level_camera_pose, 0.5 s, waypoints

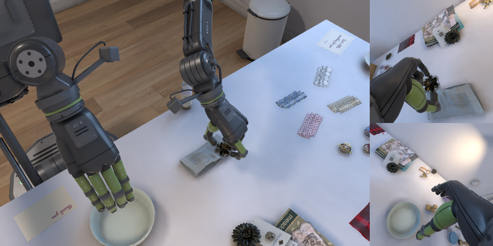R -137 506 288, 0 100 0, 61 0 -79, 96, tips 15 -12 123, 21 106 124, 4 106 125, -13 107 122, -28 104 102. L 91 680 450, -3 100 -7, -77 2 63, 27, tips 16 -18 107, 16 -75 107, 6 -45 63, -10 -43 56, -22 -41 51. Camera 1484, 0 78 62, 100 1 0
R466626322500600500561500421096t500500500i500500500m500500500r500500500l500500500 L523670363497600493423502563027t500500500i500500500m500500500r500500500l500500500

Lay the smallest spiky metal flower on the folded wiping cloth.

L519680370496600496431500572012t500495499i501506499
